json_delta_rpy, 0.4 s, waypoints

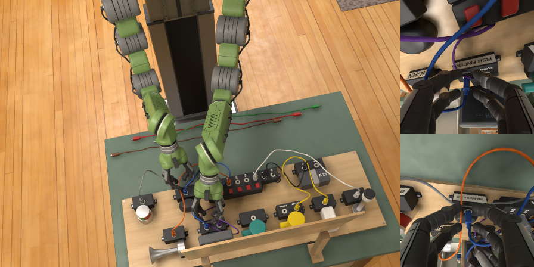R 590 -125 83, 44 7 -89, -17 99 0, 15, tips 18 -15 147, 18 15 146, -18 17 147, -18 -16 147. L 732 -59 80, 49 -18 -85, 34 94 0, 15, tips 18 16 147, 18 -15 146, -18 -18 147, -18 18 147. Base. Camera 1219 -70 1496, -49 3 -87, 19 98 -8

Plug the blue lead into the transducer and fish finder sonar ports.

{"right": {"position": {"x": -27.2, "y": -7.8, "z": 53.6}, "rotation": {"roll": -7.7, "pitch": 6.4, "yaw": 9.9}, "grip": 0.11, "thumb": {"thumb_x": 0.0, "thumb_y": 0.1, "thumb_z": 0.2}, "index": {"index_x": 0.0, "index_y": -0.2, "index_z": 0.0}, "middle": {"middle_x": 0.0, "middle_y": -1.1, "middle_z": 0.0}, "ring": {"ring_x": 0.0, "ring_y": -0.1, "ring_z": 0.1}}, "left": {"position": {"x": -26.0, "y": 14.7, "z": 54.7}, "rotation": {"roll": 8.7, "pitch": 5.9, "yaw": -8.4}, "thumb": {"thumb_x": 0.0, "thumb_y": 0.0, "thumb_z": -0.2}, "index": {"index_x": 0.0, "index_y": -0.3, "index_z": -0.2}, "middle": {"middle_x": 0.0, "middle_y": 1.8, "middle_z": 0.1}, "ring": {"ring_x": 0.0, "ring_y": -2.2, "ring_z": 0.0}}, "base": {"forward": 0.0, "left": 0.1, "turn_left": 0.0}}
